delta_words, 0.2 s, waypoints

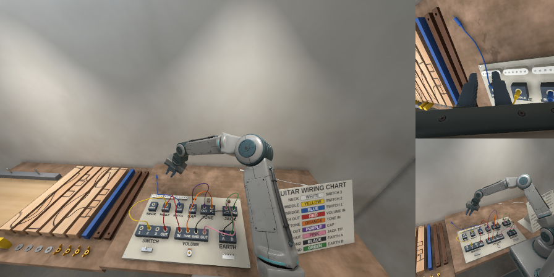R -219 597 576, -49 87 10, 83 49 -26, 21. Base. Camera 769, 0 53 85, 100 0 0

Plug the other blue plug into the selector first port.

R left 26 down 3 away 17 tipaway 9 ccw 4 tipright 2 B500500500
